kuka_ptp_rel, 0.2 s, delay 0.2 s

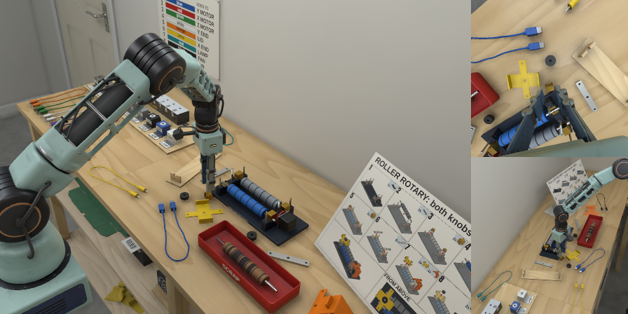R joints 7 52 33 87 -35 51 -124, 571 144 66, 0 -1 -100, 30 95 -1, 29. Torso joints 435. Base. Camera -72 -739 888, 54 63 -56, 77 -64 2

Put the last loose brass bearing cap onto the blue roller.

PTP_REL {A1 -0.47, A2 1.70, A3 -0.69, A4 -0.92, A5 -0.63, A6 -0.87, A7 0.07}
